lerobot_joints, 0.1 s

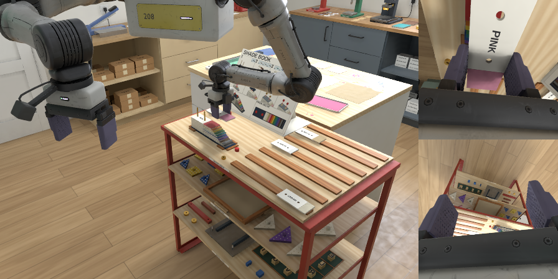R joints 86 2 -88 64 -95 90 -118, 594 57 438, 0 0 -100, 0 -100 0, 94. L joints -19 30 -103 117 -26 -92 -21, -160 77 136, 0 0 -100, -84 54 0, 49. Torso joints 626. Base. Camera 1046 479 757, -81 -31 -51, -34 94 -3
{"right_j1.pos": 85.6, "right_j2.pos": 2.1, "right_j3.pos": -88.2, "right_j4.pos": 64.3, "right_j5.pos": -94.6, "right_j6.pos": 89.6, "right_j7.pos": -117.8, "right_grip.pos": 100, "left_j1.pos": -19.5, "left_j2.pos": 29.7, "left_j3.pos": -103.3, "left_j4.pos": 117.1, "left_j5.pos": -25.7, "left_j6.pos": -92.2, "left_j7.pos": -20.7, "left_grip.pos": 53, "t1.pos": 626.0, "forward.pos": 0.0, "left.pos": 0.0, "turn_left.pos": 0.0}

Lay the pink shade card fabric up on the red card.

{"right_j1.pos": 85.6, "right_j2.pos": 2.0, "right_j3.pos": -88.3, "right_j4.pos": 64.2, "right_j5.pos": -94.6, "right_j6.pos": 89.5, "right_j7.pos": -117.8, "right_grip.pos": 100, "left_j1.pos": -21.9, "left_j2.pos": 22.2, "left_j3.pos": -103.4, "left_j4.pos": 111.2, "left_j5.pos": -26.4, "left_j6.pos": -94.3, "left_j7.pos": -20.7, "left_grip.pos": 42, "t1.pos": 626.3, "forward.pos": 0.0, "left.pos": 0.0, "turn_left.pos": 0.0}
